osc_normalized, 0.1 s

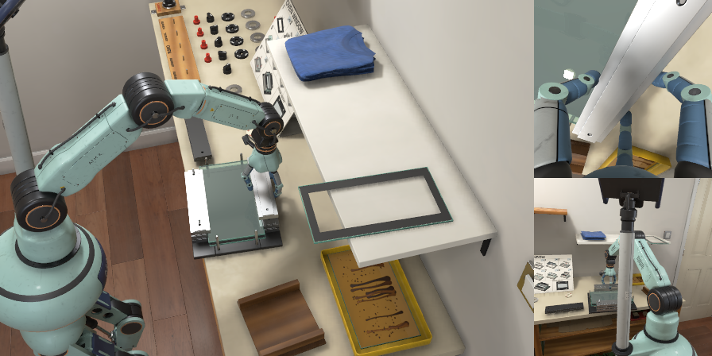R 565 108 88, -6 0 -100, 100 -7 -6, 71, tips 0 -40 149, 37 26 148, -36 26 148. Base. Camera 318 -1151 1491, 14 67 -73, 97 -23 -3

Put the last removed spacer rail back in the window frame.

[0.009, 0.010, -0.001, 0.000, 0.000, 0.000, 0.21, 0.000, 0.000, 0.000, 0.000, 0.000, 0.000, 0.000, 0.000, 0.000, 0.000, 0.000, 0.000]
